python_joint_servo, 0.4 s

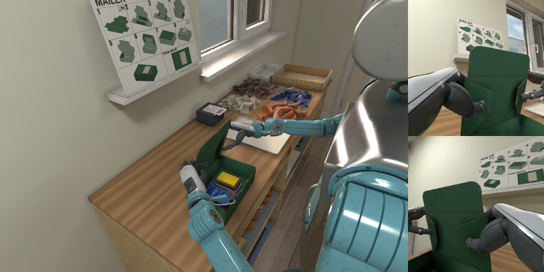R joints 17 38 -32 114 66 -13 14, 488 -75 163, 27 83 -48, 81 7 58, 13, tips 16 32 123, 21 60 125, 4 61 124. L joints 5 18 -12 118 61 -31 1, 482 74 164, 33 -81 -49, -82 1 -58, 12, tips 16 -34 122, 21 -61 124, 4 -61 124. Torso joints 306. Base. Camera 130 499 686, 49 -65 -58, -82 -57 -6
right.servo_j([0.300, 0.671, -0.551, 1.989, 1.151, -0.219, 0.244])
right.gripper.move(0.013)
right.move_thumb(0.016, 0.032, 0.123)
right.move_index(0.021, 0.060, 0.125)
right.move_middle(0.004, 0.061, 0.124)
left.servo_j([0.093, 0.308, -0.215, 2.059, 1.065, -0.542, 0.023])
left.gripper.move(0.012)
left.move_thumb(0.016, -0.034, 0.122)
left.move_index(0.021, -0.061, 0.124)
left.move_middle(0.004, -0.061, 0.124)
torso.move(0.306)
base.move(0.000, 0.000, 0.000)

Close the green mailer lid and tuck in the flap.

right.servo_j([0.464, 0.860, -0.986, 1.914, 1.075, 0.344, 0.221])
right.gripper.move(0.000)
right.move_thumb(0.015, 0.042, 0.120)
right.move_index(0.020, 0.048, 0.120)
right.move_middle(0.004, 0.057, 0.123)
left.servo_j([-0.015, 0.320, -0.247, 1.975, 1.787, -0.361, -0.909])
left.gripper.move(0.000)
left.move_thumb(0.015, -0.045, 0.120)
left.move_index(0.021, -0.049, 0.121)
left.move_middle(0.004, -0.057, 0.123)
